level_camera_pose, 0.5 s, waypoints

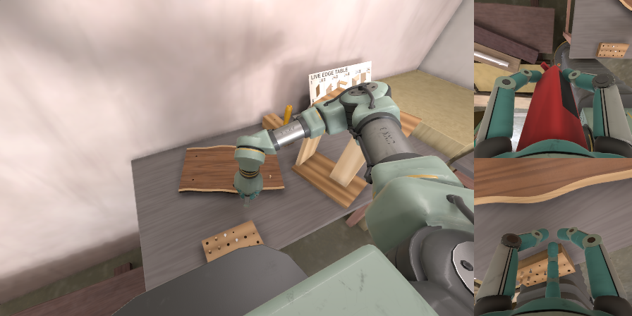R 38 599 364, 0 100 0, 80 0 -59, 17, tips 0 -16 146, 14 8 146, -14 8 146. L -405 170 123, -2 100 1, 58 0 82, 39, tips 0 24 145, 19 -17 146, -31 -9 146. Base. Head -24 47. Camera 1531, 0 73 68, 100 0 0
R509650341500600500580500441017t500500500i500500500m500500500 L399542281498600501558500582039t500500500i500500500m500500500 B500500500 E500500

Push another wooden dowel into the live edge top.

R492649318501600500600499509017 L399542281499600501558500582024t500468480i461524468m546522468 E501500
